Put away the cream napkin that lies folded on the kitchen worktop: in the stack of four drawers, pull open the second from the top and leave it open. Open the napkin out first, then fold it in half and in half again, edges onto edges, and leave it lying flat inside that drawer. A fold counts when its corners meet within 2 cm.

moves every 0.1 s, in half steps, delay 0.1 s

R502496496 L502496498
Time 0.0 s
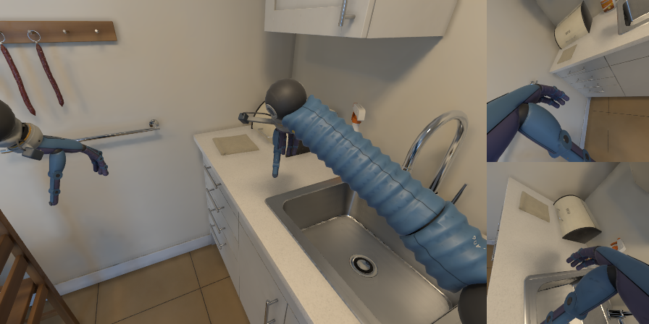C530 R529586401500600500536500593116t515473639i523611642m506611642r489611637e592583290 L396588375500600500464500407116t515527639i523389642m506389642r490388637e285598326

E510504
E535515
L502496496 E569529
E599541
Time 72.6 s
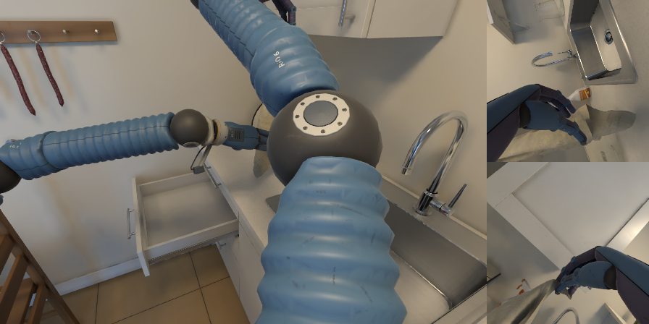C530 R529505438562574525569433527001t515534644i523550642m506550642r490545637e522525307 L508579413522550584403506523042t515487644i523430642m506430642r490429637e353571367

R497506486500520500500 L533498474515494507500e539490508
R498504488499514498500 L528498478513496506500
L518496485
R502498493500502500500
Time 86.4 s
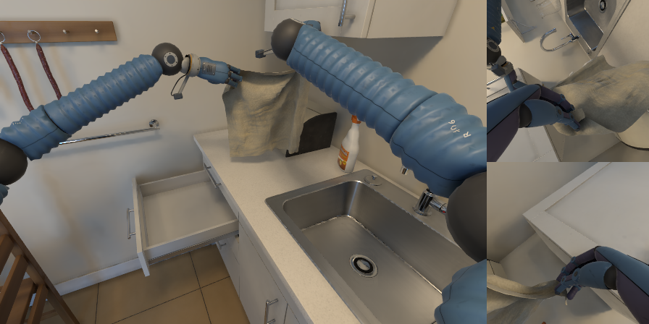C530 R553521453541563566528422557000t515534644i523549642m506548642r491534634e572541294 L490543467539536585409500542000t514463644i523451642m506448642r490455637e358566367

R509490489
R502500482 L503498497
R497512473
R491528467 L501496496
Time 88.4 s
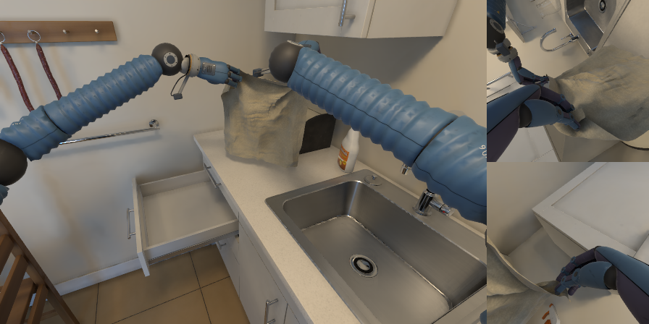C530 R551533445539565565529424558001t515534644i523549642m506550642r489544637e581545289 L490544467539536585409500542000t514463644i523451642m506448642r490455637e357566367

hold
hold
hold
hold
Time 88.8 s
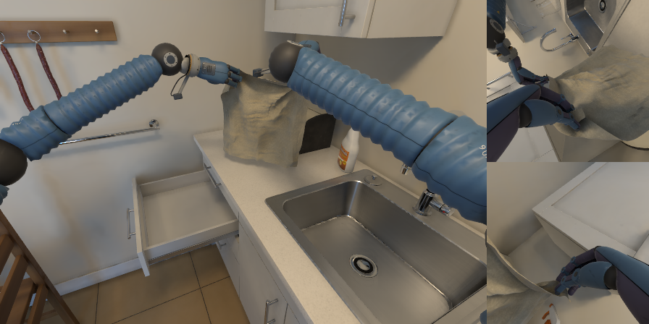C530 R551533445539565565529424558001t515534644i523549642m506550642r489544637e581545289 L490544467539536585409500542000t514463644i523451642m506448642r490455637e357566367

hold
hold
hold
hold
hold
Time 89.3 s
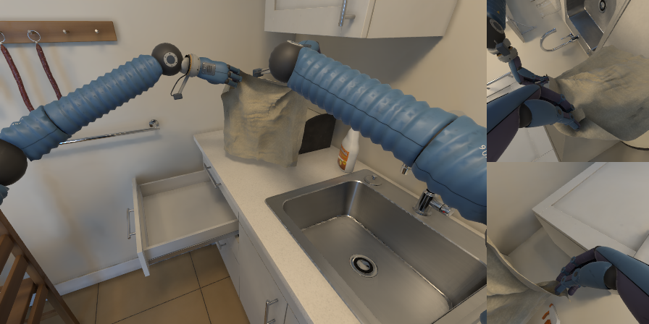C530 R551533445539565565529424558001t515534644i523549642m506550642r489544637e581545289 L490544467539536585409500542000t514463644i523451642m506448642r490455637e357566367

hold
hold
R503498497 L503494497
R508504499502498499500 L508492504504498499500
R518512502506496498500 L515490512508498497500
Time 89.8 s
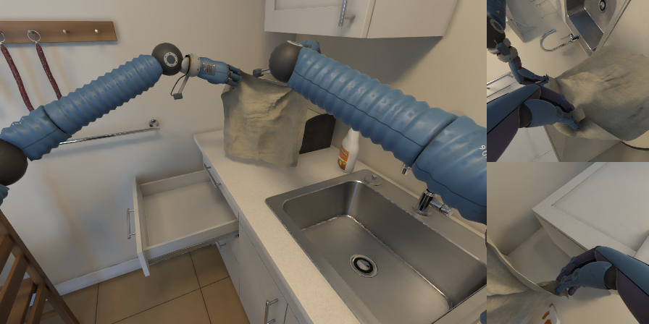C530 R551533445539565565529424558001t515534644i523549642m506550642r489544637e581545289 L490543467539535585409500542000t514463644i523451642m506448642r490455637e357566367

R532524506510496499500 L525490523511498496500
R540532512515494499500 L534488531513500495500
R544532519515492499500 L536488536515500495500e553514512
R544526523512494498500 L532488538515500495500
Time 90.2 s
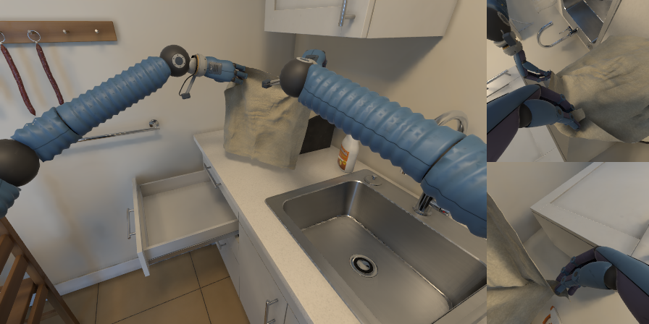C530 R557539447537559572526419553001t515534644i523549642m506550642r489544637e585550287 L496541474540528588409500541000t514463644i523451642m506448642r490454638e363568368

R539516527509496497500 L529488536513500494500
R539512529506496498500 L529490535511502494500
R539506533504496499500t500506499 L527494535509504495500
R540500537 L529496535509504495500
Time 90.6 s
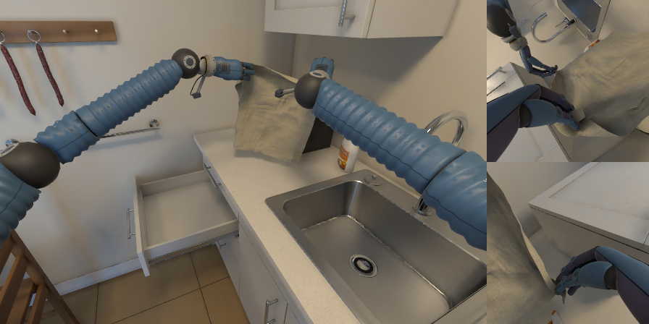C530 R566543454535555576523416550001t515534644i523549642m506550642r489544637e587556288 L502540482542518589409499542000t514463644i523451642m506448642r490453638e373571370

R540498541t500507499i499496498 L528496537508506497500
R540496543t500508500i499495498m500497499 L526498538508506497500
R541492545500500500500t501509500 L525498536507506496500
R538488544t501511499i498494497m499496498 L522502533507504496500t502485498r500504498e580512500
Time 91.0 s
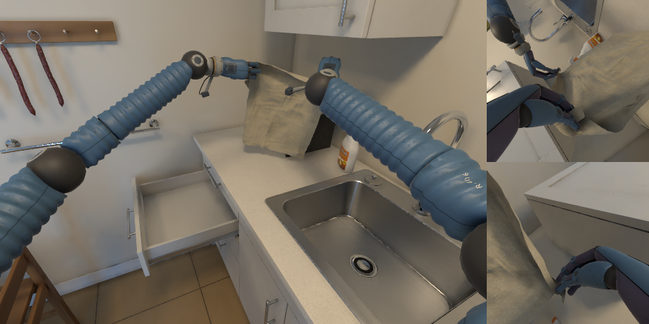C530 R574543464534555576523416550000t515535644i524550642m507550643r489544637e583558293 L509539491546513588411499546000t514463644i523451642m506448642r490452638e387575372

R531488534t501512499i498493497 L517498524505502496500e567500498
R520490521 L510496516503502497500
R511492507
hold
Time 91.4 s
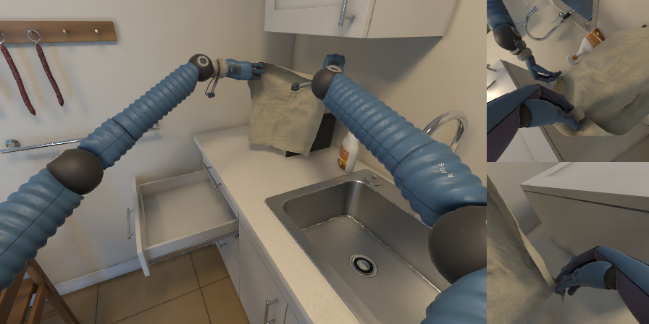C530 R579542471534555576523416550000t515535644i523550642m506550643r489544637e576558298 L513540496548510587413499549000t514463644i523450642m506448642r489452638e398575371

L496492495
hold
hold
hold
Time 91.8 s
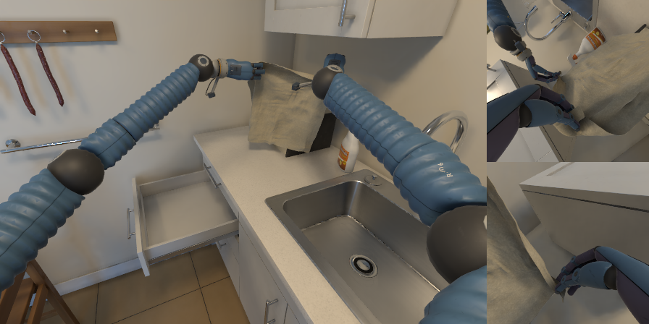C530 R579542471534554577523416550000t515535644i523550642m506550643r489544637e576558299 L513540496548509587413499549000t514463644i523450642m506448642r489452638e399575371

hold
hold
hold
hold
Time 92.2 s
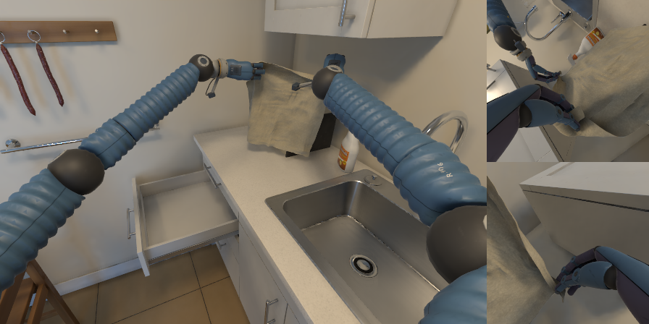C530 R579542471534554577523416550000t515535644i523550642m506550643r489544637e576558299 L513540496548509587413499549000t514463644i523450642m506448642r489452638e399575371

hold
hold
hold
Le507490496
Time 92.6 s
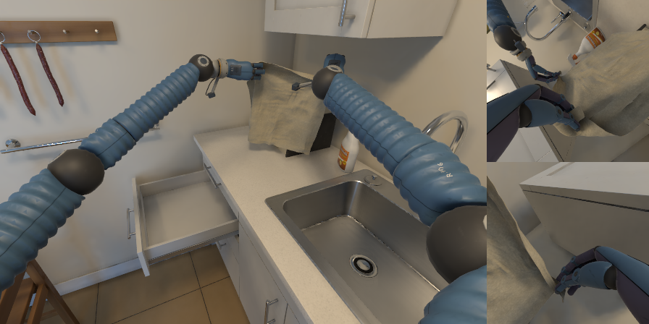C530 R579542472534554577523416550000t515535644i523550642m506550643r489544637e576558299 L513540496548509587413499549000t514463644i523450642m506448642r489452638e399575371

Le501474496
Le501466496
Le502470493
Le504470494
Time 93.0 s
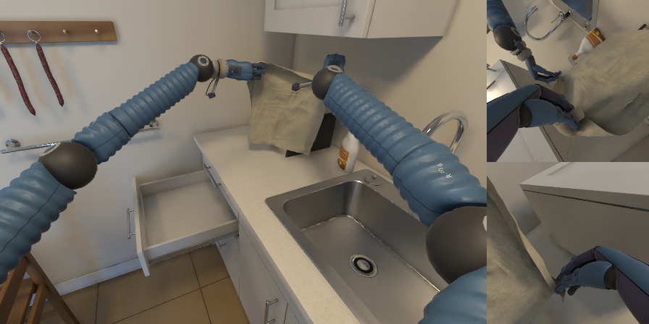C530 R579542471534554577523416550000t515535644i523550642m506550643r489544637e576558299 L513541496548509587413499548000t514463644i523450642m506448642r489452638e396570370

Re489508510 Le508470493
Le510476492
Le512474492
Le514478493
